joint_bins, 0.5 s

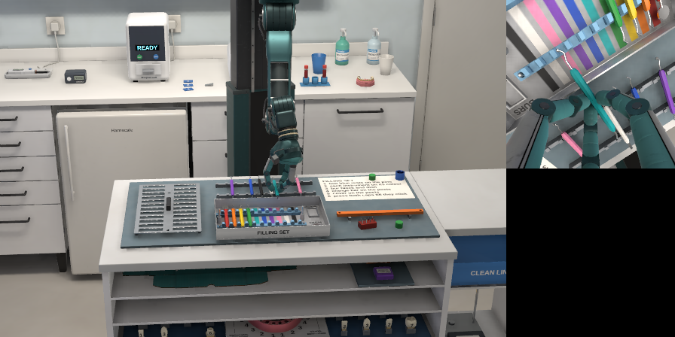R joints 16 19 108 10 -93 146, 495 -134 68, -5 -21 -98, -95 -28 11, 7, tips 0 -10 151, 14 8 154, -8 5 152. Torso joints 715. Base. Camera 2624 -856 1139, -87 26 -41, 29 96 0

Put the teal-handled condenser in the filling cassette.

136 180 33 116 170 103 0 128 128 128 128 128 128 128 128 128 128 128 128 128
